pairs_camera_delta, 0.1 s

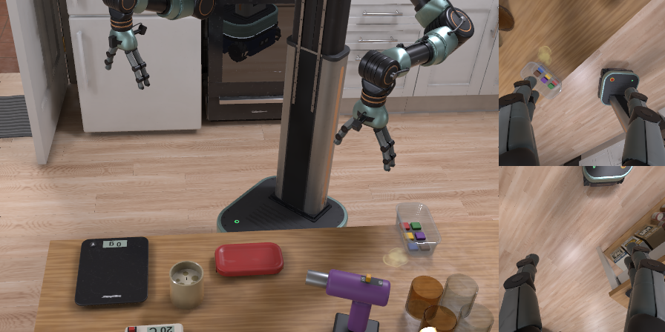R -357 -266 1907, -4 79 61, 78 41 -47, 126, tips 0 -75 146, 12 74 147, -12 74 147. L 284 -36 1645, -4 79 61, -78 -41 47, 126, tips 0 75 145, 12 -74 147, -12 -74 147. Camera 2005, 4 -79 -61

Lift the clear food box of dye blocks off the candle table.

R: position x=+0 y=+0 z=+0 | L: position x=+0 y=+0 z=+1 thumb thumb_x=+0 thumb_y=-1 thumb_z=+0 index index_x=+0 index_y=+1 index_z=+0 middle middle_x=+0 middle_y=+1 middle_z=+0
